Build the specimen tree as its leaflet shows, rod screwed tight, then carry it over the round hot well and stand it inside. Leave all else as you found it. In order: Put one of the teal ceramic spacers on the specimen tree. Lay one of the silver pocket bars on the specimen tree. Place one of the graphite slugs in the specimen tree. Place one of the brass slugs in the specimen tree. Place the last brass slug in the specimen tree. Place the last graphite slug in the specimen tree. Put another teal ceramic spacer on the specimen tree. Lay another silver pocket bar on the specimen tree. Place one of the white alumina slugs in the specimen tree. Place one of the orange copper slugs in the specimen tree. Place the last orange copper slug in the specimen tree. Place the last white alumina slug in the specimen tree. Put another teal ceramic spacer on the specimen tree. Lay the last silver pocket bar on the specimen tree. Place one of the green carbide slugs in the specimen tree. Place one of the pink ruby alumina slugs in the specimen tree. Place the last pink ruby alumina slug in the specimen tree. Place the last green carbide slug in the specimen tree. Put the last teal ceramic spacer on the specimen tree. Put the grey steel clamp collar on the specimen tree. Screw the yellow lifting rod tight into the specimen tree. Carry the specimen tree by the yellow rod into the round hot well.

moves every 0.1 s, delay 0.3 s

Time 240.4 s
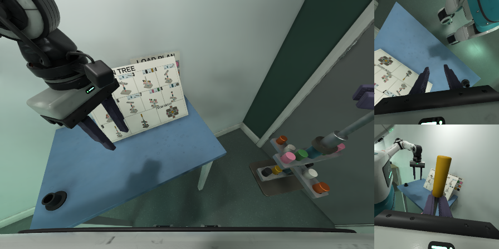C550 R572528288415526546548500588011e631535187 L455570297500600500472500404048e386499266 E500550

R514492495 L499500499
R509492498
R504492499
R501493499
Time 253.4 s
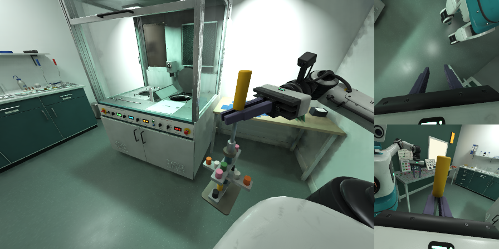C530 R526535320406527479478500598011e627545275 L422578242500600500545500411048e392507172 E457530

B514500500
B521500500
B527500500
B533500500
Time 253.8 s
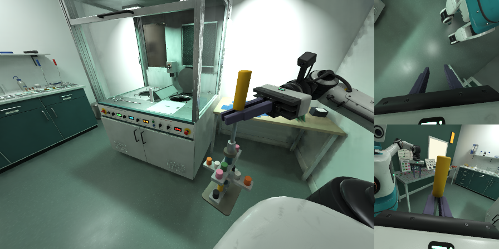C530 R526535320406527479478501598011e626545275 L422578242500600500545500411048e392507173 E457530

B538500499
B543500499
B548500500
B552500500
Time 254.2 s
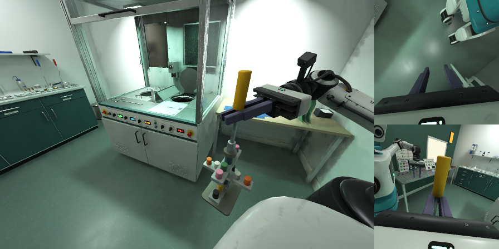C530 R526535320406527479478500598011e626545275 L422578242500600500545500411048e392507173 E457530

R499494499501500500500 B556500500
B560500499
B563500499
B566500499
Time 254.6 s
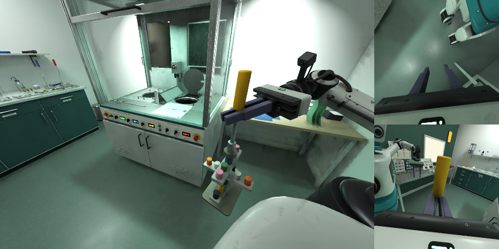C530 R526535320406527479478501598011e626545275 L422578242500600500545500411048e392507173 E457530

B568500500
R500493498 B570500500
B570500500
B571500499
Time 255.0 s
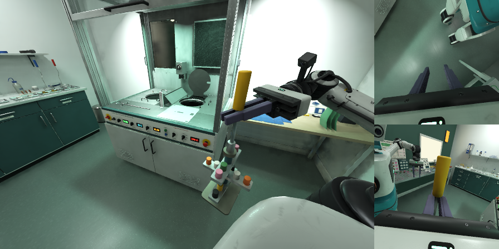C530 R526535320406527479478500598011e627545275 L422578242500600500545500411048e392507173 E457530

B571500499
B570500499
B569500500
B567500500
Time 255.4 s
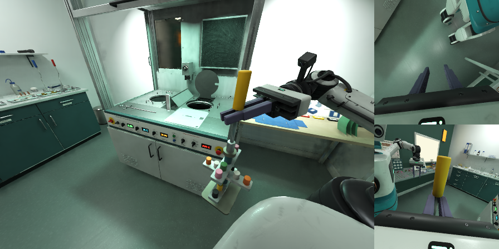C530 R526535320406527479478500598011e627545275 L422578242500600500545500411048e392507173 E457530

B564500499
B561500499
B559500500
B555500500
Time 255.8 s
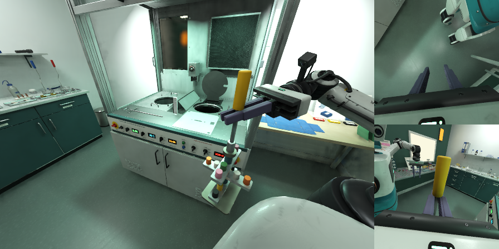C530 R526535320406527479478500598011e627545275 L422578242500600500545500411048e393507172 E457530

B550500500
B545500499
B540500499
B535500500
